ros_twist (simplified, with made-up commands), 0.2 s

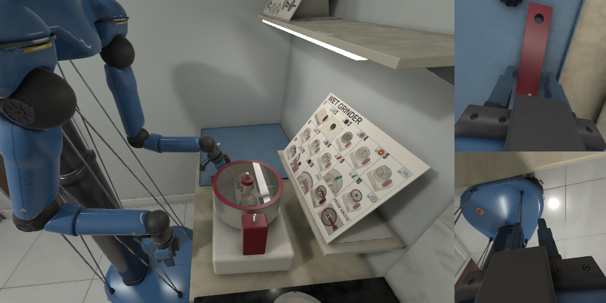R 204 -216 -16, -1 0 -100, 0 -100 0, 26. L 460 172 26, 43 5 -90, 11 -99 0, 50. Base. Camera 409 -620 758, 4 80 -59, 100 -8 -4

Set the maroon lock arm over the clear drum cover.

right_twist: {linear: {x: 0.000, y: 0.000, z: 0.000}, angular: {x: 0.00, y: 0.00, z: 0.00}}
right_gripper: {position: 0.026}
left_twist: {linear: {x: 0.002, y: -0.001, z: -0.009}, angular: {x: 0.00, y: 0.00, z: 0.00}}
left_gripper: {position: 0.050}
cmd_vel: {linear: {x: 0.000, y: 0.000}, angular: {z: 0.00}}
